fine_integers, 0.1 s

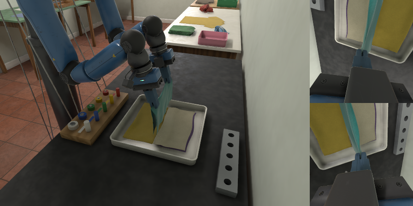R 536 -269 178, 31 0 -95, 95 -1 31, 3. L 537 -86 179, 30 0 -95, -95 1 -30, 3. Base. Camera 704 -828 594, -24 78 -58, 96 29 0
53561,-26907,17768,20691,20403,3294,261,53727,-8573,17878,-20464,20662,-3209,266,0,0,0

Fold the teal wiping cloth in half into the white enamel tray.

53559,-26591,17868,20665,20390,3247,533,53725,-8254,17912,-20486,20673,-3258,565,0,0,0
